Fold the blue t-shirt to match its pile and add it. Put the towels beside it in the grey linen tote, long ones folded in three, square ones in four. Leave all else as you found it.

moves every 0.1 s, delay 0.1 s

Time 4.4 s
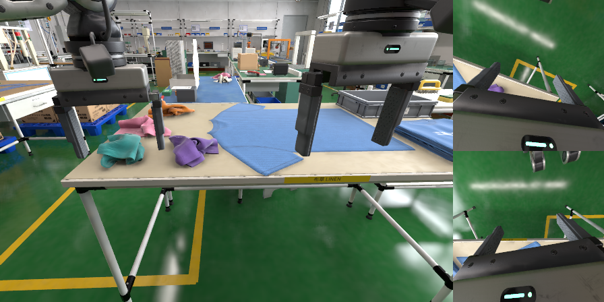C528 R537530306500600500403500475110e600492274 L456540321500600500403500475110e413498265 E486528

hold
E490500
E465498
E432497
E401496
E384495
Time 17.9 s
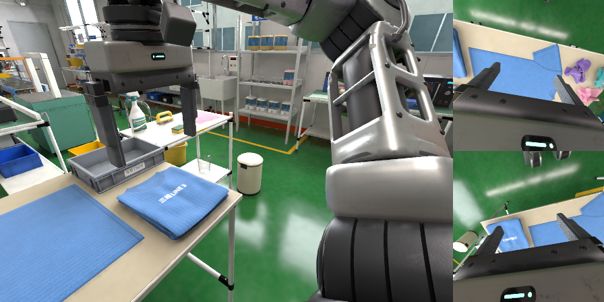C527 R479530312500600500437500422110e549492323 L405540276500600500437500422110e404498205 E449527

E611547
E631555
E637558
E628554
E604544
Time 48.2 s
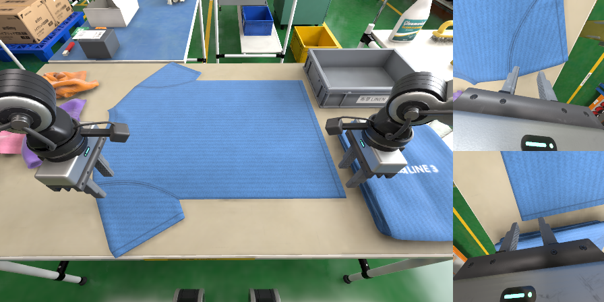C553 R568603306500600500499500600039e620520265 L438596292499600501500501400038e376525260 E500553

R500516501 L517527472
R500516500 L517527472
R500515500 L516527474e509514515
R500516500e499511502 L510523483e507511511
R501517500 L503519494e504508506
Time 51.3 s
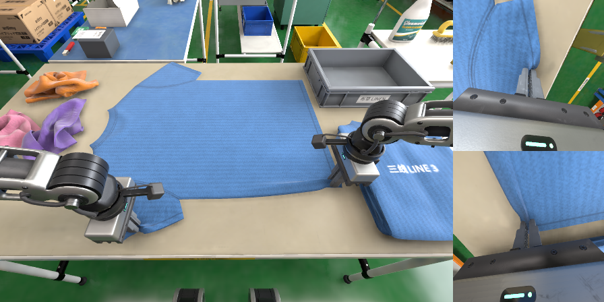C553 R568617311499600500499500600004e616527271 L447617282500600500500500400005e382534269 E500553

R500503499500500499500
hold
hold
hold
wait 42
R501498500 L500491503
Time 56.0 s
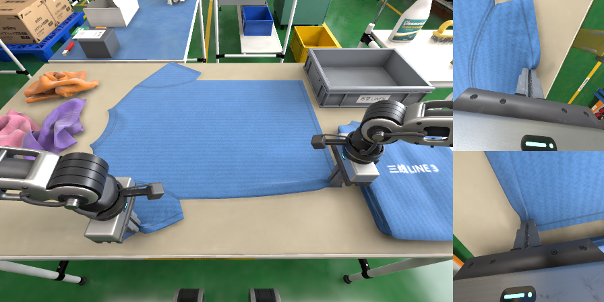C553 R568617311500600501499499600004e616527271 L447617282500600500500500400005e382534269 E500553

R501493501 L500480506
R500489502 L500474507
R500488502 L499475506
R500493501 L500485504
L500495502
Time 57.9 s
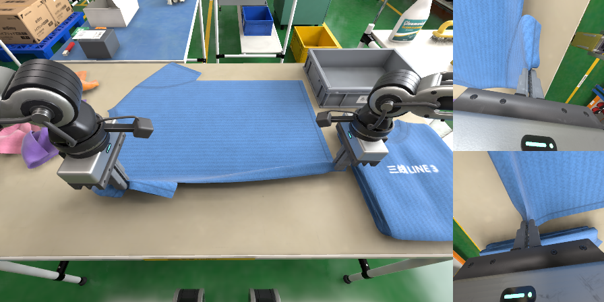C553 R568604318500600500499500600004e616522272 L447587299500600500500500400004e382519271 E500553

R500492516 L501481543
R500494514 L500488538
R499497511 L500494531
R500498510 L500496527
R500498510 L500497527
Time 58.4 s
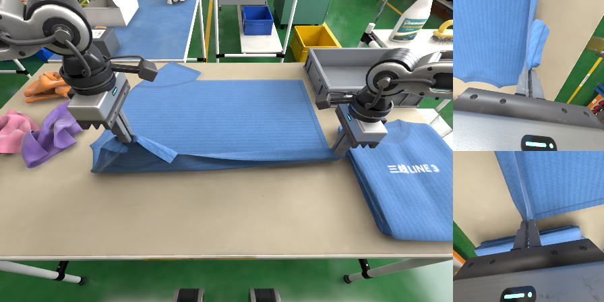C553 R568601325500600500499500600004e613521275 L447579318500600500500500400004e389517278 E500553

R500499510 L500499527501500500500
R500501510 L500501527502500500500e511498511
R500501510 L500502527503500500500e511496510
R500501510 L500503528e511500510
R501502509 L500505527502500500500
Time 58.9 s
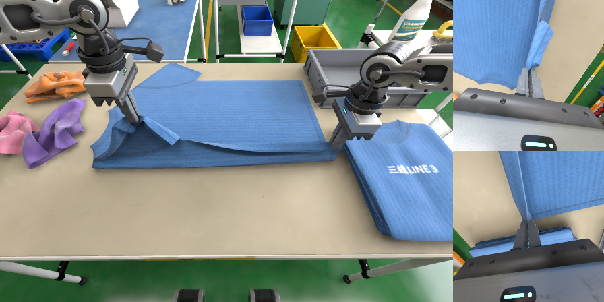C553 R567601330500600500499500600004e610521279 L447580333500600502500502400004e395517284 E500553

R500502510 L500507527503500500500
R500502510 L500508526504500500500
R500503509 L500508526504500500500
R500504509 L500510525503500500500
R500505509 L500512524503500500500
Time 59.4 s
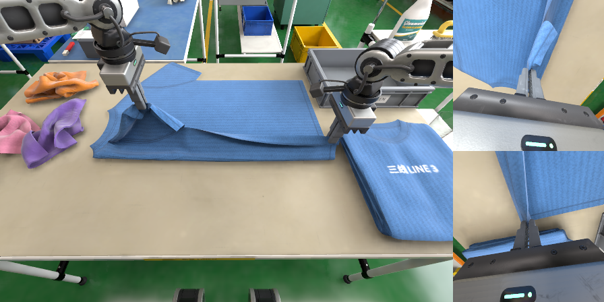C553 R568603335500600500499500600004e608522282 L447584347500600507500507400004e401520289 E500553

R500505509 L500513523503500500500
R500505509 L500514524504500500500
R500507510 L500520527504500500500
R500510511 L500526530505500500500
R500512510 L500530528505500500500
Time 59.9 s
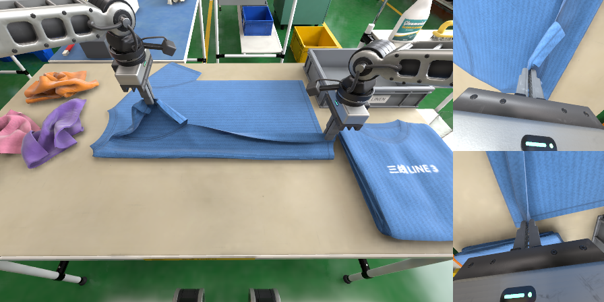C553 R567606340500600500499500600004e604525285 L447592360500599513500513401004e409526295 E500553

R500512508 L500531524505500500500
R500511506 L500530519505500500500
R500510505 L500528515504500500500
R500510503 L500526510503500500500
R500508502 L500522506
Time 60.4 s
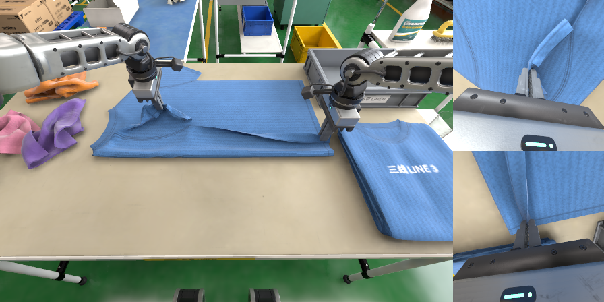C553 R567612344500600500499500600004e601528287 L447608371500598520500520402004e418535298 E500553

R500505500 L500513503
L500505501
L500500500
hold
hold
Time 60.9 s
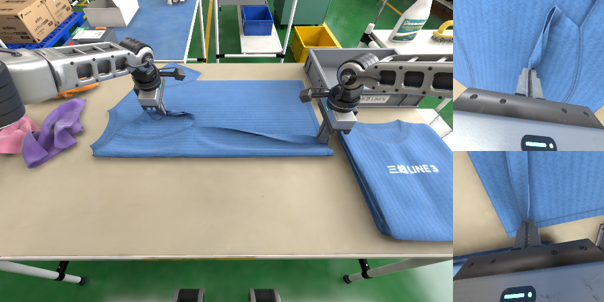C553 R567614344500600500499500600004e601529288 L447613372500598521500521402004e419537298 E500553

hold
R501495497 L500493496498500500500
R500490493 L500485492495500500500
R500488491 L500481491494500500500
R500490490 L500485490494500500500
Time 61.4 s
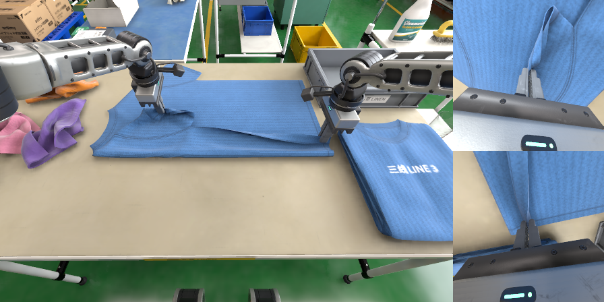C553 R567610342500600500499500600004e603527286 L447608370500599515500515401004e418535298 E500553

R501497490e506494495 L500496488492500500500
R500504490e504496497 L500507487491500500500
R500505494 L501508491
L500503496498500500500
hold
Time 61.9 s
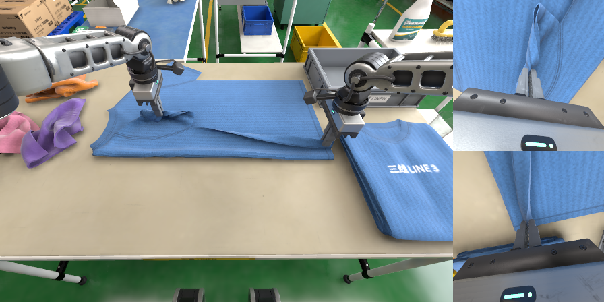C553 R568610338500600500499500600004e605525284 L447608365500600505500505400004e418534298 E500553

L500500500
hold
hold
hold
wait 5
L500489495499500500500
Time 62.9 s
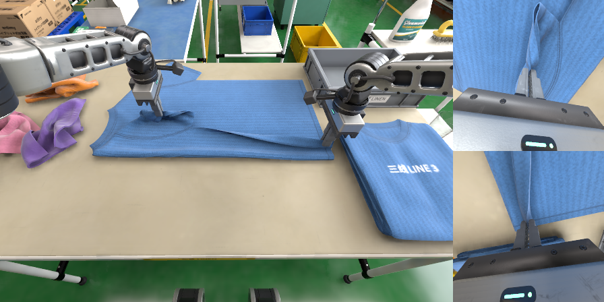C553 R568610338500600500499500600004e605525284 L447608365500600505500505400004e419535298 E500553

L500477490497500500500
L499471488497500500500e488480497
L500472486497500500500
L500472482497500500500
L500472479
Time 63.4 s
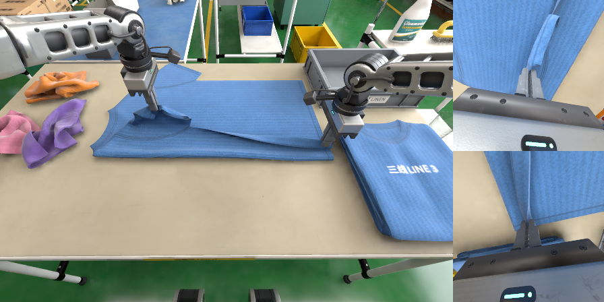C553 R568611338500600500499500600004e605525284 L447595358500600500500500400004e412526296 E500553

L500471477
L500472476
L500478476
L500487480
L500502495
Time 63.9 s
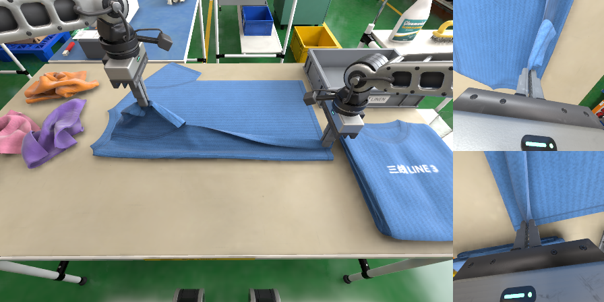C553 R568611338500600500499500600004e605525284 L447582346500600500500500400004e402519290 E500553

L500516511
L500524520
L500524521
R500501501 L500524520
R500502501 L500524519
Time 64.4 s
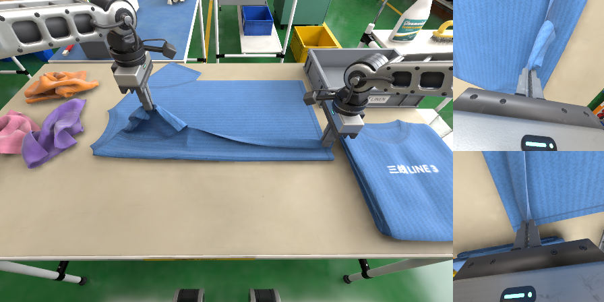C553 R568611338500600500499500600004e605525285 L447593354500600499500499400004e409525295 E500553

R500503501 L500523519
R500503501 L500523518
R500504501 L500523516502500500500
R499504501 L500523514503500501500
R499504501 L500523512504500501500
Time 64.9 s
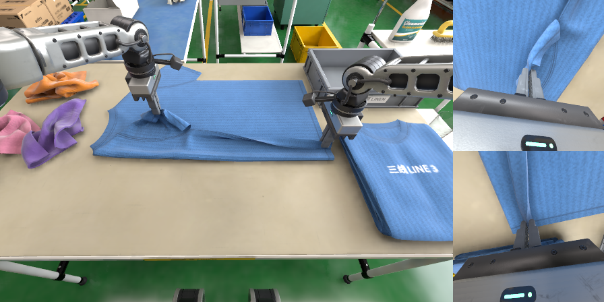C553 R568613339500600500499500600004e604526285 L446606363500600501500501400004e419533298 E500553

R500504501 L500522511504500500500
L500514507
hold
R500500500 L500500500
hold
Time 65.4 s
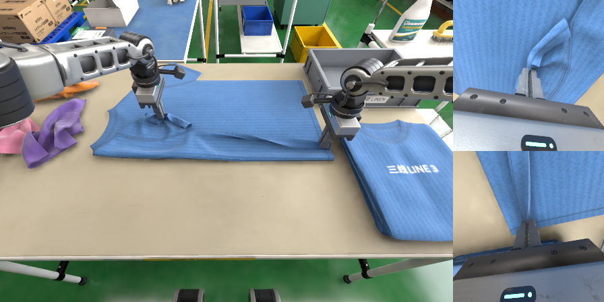C553 R568614339500600500499500600004e604527285 L447612366500600505500505400004e422537299 E500553

hold
hold
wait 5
R500502501500500500518 L500503503503500500518
R500504503500500500526 L500506507506500500526
R500503510 L500507514510500500500
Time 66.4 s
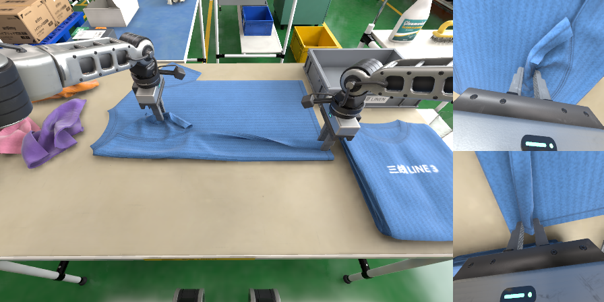C553 R568614340500600500499500600030e603527286 L446613368500600509500509400030e421537299 E500553

R500501517 L500505521512500500500
R500500519 L500502522512500500500
R500501518 L500500520511500500500
R500501516 L500499518511500500500
R500498516 L500498517510500500500
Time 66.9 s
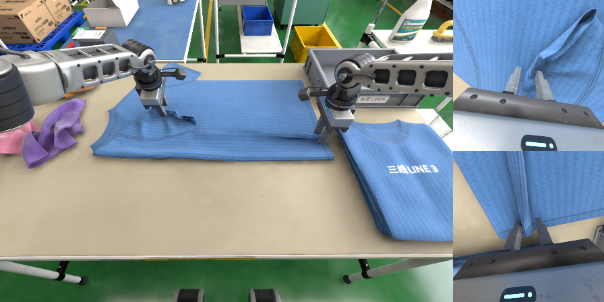C553 R567615349500600500499500600030e597530290 L446614378500596529500529404030e421539298 E500553

R500490513 L500492513507500500500
R500483509 L500485509505500500500
R500479507 L500480506504500500500
R500478505 L499479503
R500479496 L493479492496500500500
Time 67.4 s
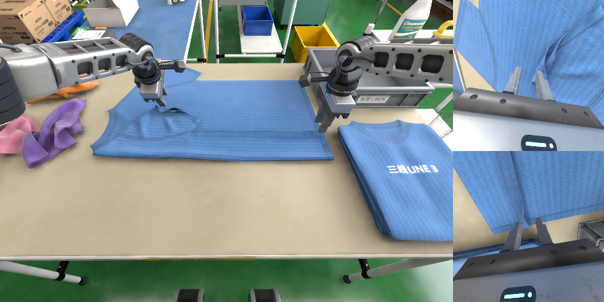C553 R567607354500600500499500600030e595527292 L446606383500593538500538407030e419535298 E500553

R500480486 L487478480490500500500
R500480480 L484478473487500500500
R500480479 L483479472486500500500
R501481480 L483479472486500500500
R500483481 L484480474487500500500
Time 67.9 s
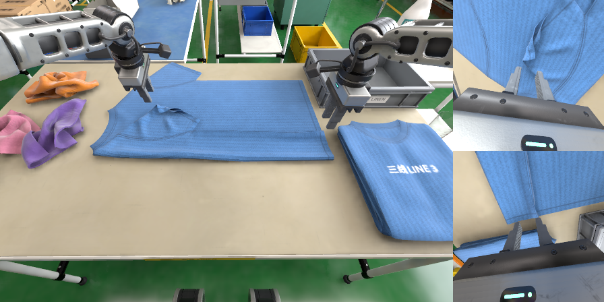C553 R568596344500600500499500600030e604520285 L438595370499598517500517402030e410528295 E500553

R500489488 L490487484492500500500
L497496494496500500500
R500500500
hold
hold
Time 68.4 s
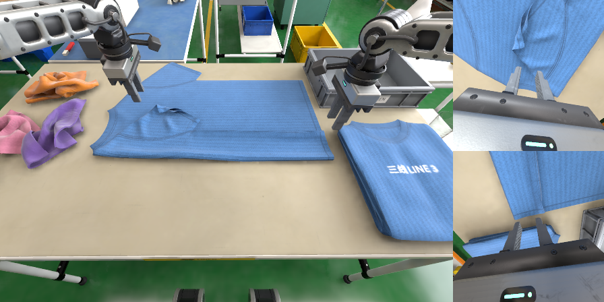C553 R568593341500600500499500600030e606519283 L436592366500600510500510400030e409526294 E500553

hold
R484507495501500500503 L501507484500500500503e486497493
R467513490501500500504 L502515468499500500504e476498486
R459516487502500500500 L501518460
R460516488 L502518460
R461517488502500500500e484503513 L503518460498500500500
